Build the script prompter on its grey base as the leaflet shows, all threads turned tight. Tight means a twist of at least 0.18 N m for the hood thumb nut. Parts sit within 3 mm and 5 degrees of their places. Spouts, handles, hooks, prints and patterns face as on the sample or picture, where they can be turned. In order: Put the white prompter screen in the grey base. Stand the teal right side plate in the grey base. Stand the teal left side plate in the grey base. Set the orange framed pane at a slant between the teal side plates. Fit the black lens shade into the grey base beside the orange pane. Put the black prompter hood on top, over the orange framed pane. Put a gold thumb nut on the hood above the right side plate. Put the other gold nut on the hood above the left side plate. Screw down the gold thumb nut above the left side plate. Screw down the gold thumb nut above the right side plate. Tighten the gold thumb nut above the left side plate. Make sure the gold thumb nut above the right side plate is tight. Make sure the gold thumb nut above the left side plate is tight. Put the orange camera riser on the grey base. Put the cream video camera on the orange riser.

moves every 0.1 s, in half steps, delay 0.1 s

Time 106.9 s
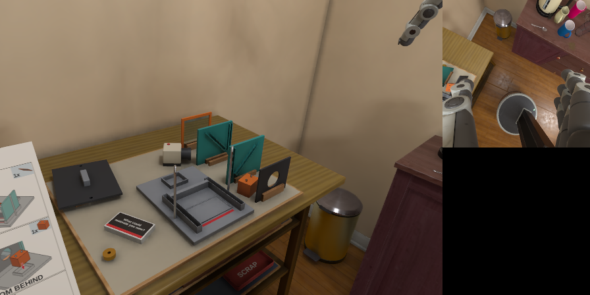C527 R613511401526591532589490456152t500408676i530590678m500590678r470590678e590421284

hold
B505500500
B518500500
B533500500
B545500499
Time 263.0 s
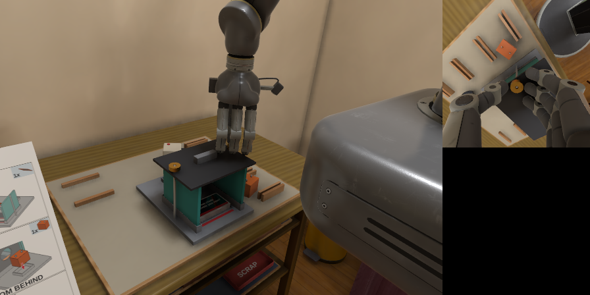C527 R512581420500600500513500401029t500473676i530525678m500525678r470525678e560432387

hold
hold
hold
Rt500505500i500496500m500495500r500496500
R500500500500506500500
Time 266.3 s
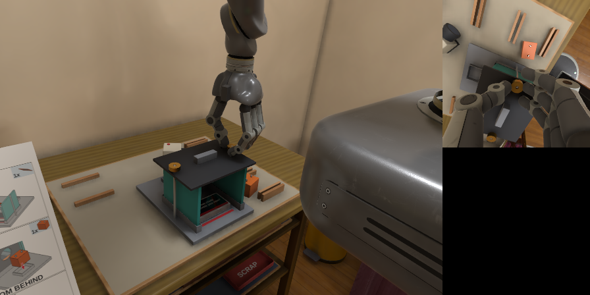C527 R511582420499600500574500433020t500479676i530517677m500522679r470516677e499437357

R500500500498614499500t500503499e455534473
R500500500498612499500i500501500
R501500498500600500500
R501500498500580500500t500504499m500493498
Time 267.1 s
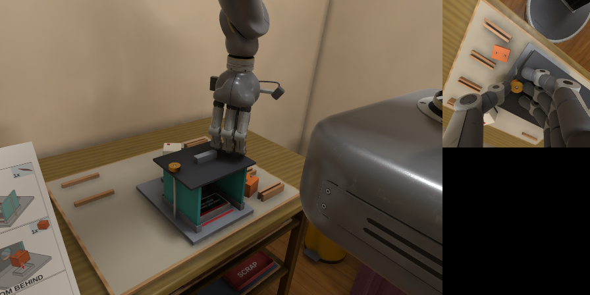C527 R512582420500600500467500405020t500479676i530517677m500522679r470517677e488447350

Rt500505498m500494498
Rt500502499m500498499
R500498500t500499500i500501500m500501500r500501500
Rt500498500i500503500m500502500r500503500
Rt500497500i500504500m500503500r500504500
Rt500496500i500505500m500504500r500505500
R500500500t500496500i500503500m500502500r500504500
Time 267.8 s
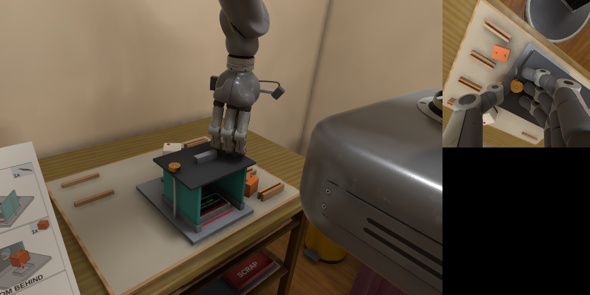C527 R512582420500600500468500405025t500476676i530520677m500524679r470519677e488447350

Ri500503501r500504501
R500500500500496500500i500502501
R500498500500472500500i500502501r500502501
R500496500500444500500m500499499
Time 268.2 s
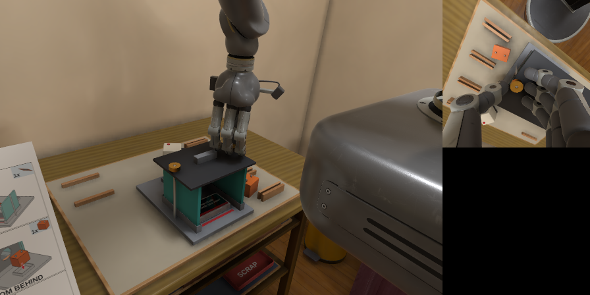C527 R512582420500600500472500404030t500473676i530523678m500526679r470523678e489446350

R500494500500418500500i500501500r500501500
R500496500500400500500i500501500
R500498500500394500500r500501500
R498498499500392500500
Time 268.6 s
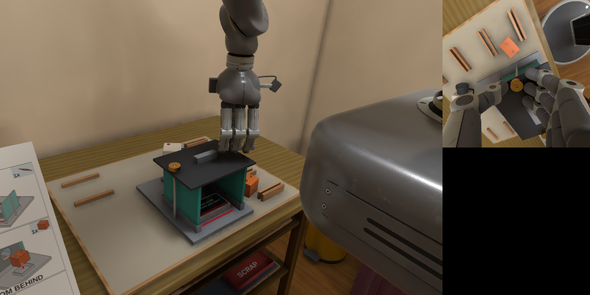C527 R512581420500600500537500407029t500473676i530524678m500525678r470524678e497439355

R498498499500392500500
R498500499500392500500
R500500500500392500500
R500500500500392500500
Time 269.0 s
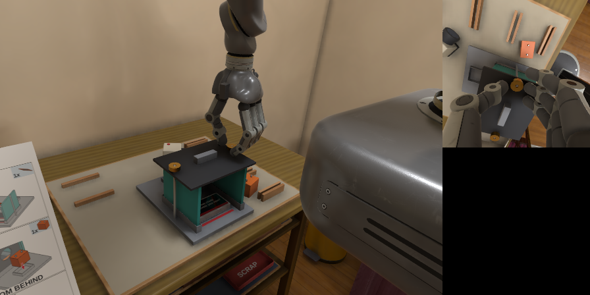C527 R511581419500600500594500466029t500473676i530525678m500525678r470525678e506433360

R501500498500394500500
R501498498500394500500
R501498498499392502500
R501500498499392502500
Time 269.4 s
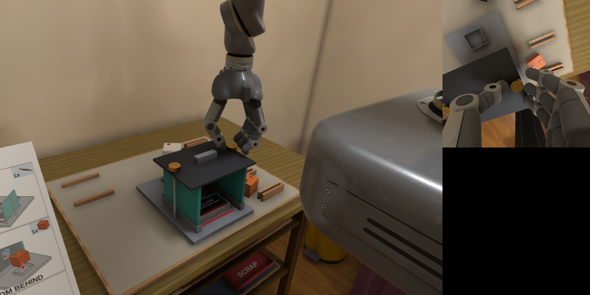C527 R511581419500600500589500546029t500473676i530525678m500525678r470525678e516429365

R500500500500392500500
R501500498500392500500
R501500498500394500500
R502500501500394500500
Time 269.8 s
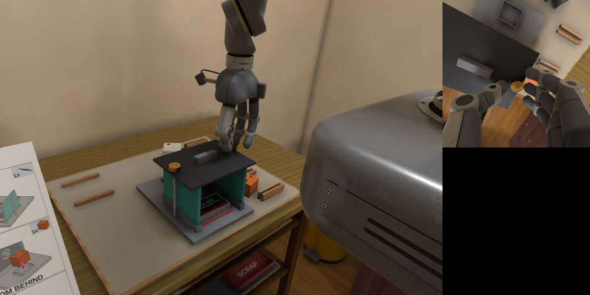C527 R512581419500600500525500597029t500473676i530525678m500525678r470525678e525427370

R502500501500392500500
R503500500500394500500
R501500498500394500500
R500500500498392499500
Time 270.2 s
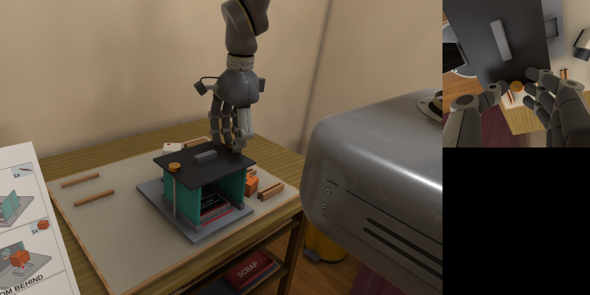C527 R512581419500600501445499584029t500473676i530525678m500525678r470525678e534426374

R502500501498392499500
R502500501500394500500
R502500501499392502500
R500500500500392500500
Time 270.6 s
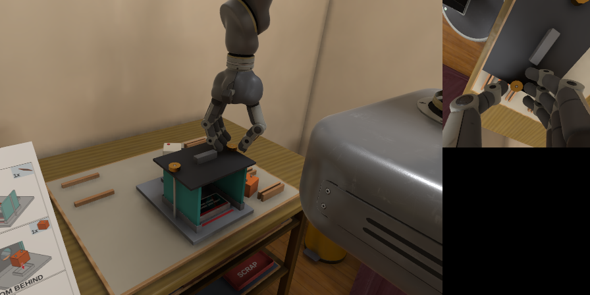C527 R512581419500600500403500525029t500473676i530525678m500525678r470525678e540426377

R499500502500394500500
R499500502500394500500
R500500503500392500500
R500502500500392500500
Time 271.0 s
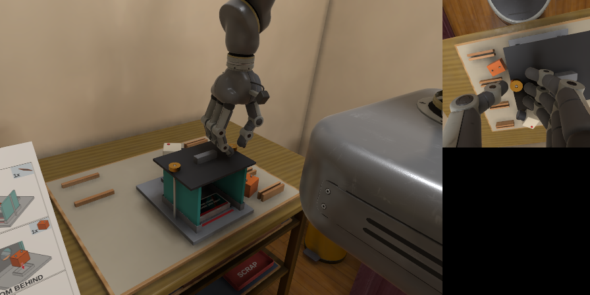C527 R512581420500600500422500437029t500473676i530525678m500525678r470525678e551429383

R500502500500394500500
R497502500500394500500
R498504499500406500500
R500504500500426500500
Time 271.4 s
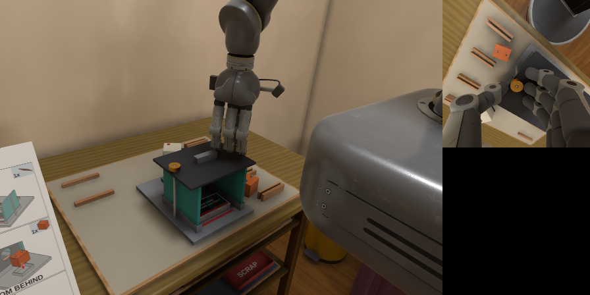C527 R511581420500600500493500400029t500473676i530525678m500525678r470525678e558432386

R500502500500456500500
hold
hold
Rt500504500i500497500m500497500r500497500
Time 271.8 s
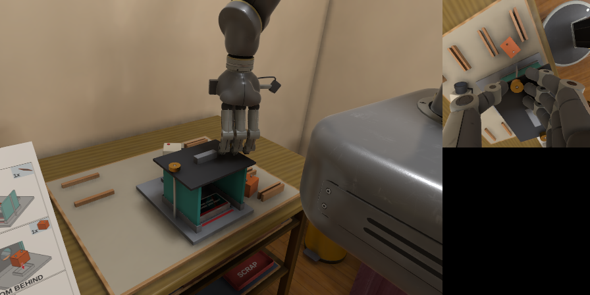C527 R512582420500600500520500402029t500473676i530525678m500525678r470525678e560433387

R500500500500506500500t500506500i500495500m500495500r500495500
R500500500500532500500
R500500500500564500500t500503499i500499500m500499500r500499500
R502500501500588500500t500512495i500496498m500494498r500496498
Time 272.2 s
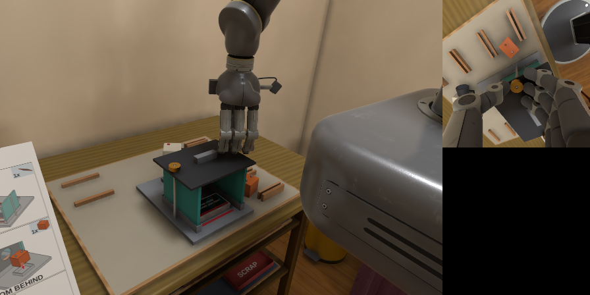C527 R512582420500600500503500400023t500477676i530520678m500523678r470521678e558432386

R502500501500602500500t500520491i500491497m500489496r500491497
R501500498500610500500t500520491i500491497m500488496r500491497
R501498496500614500500t500519492i500492498m500484495r500492498
R499498494500614500500t500517493i500496499r500496499
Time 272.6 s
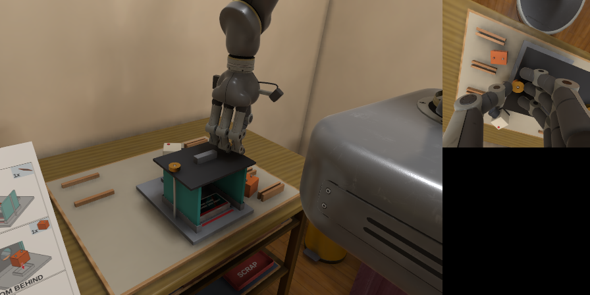C527 R512582420500600500439500421019t500481674i530513675m500524678r470514675e552430384

R498500496500614500500t500515494i500499500m500484495
R495500496500614500500t500512496i500501501m500487497r500501501
R495498496500614500500t500510497i500503501m500488497r500503501
R495498496500614500500t500508497i500503501m500489497r500504501
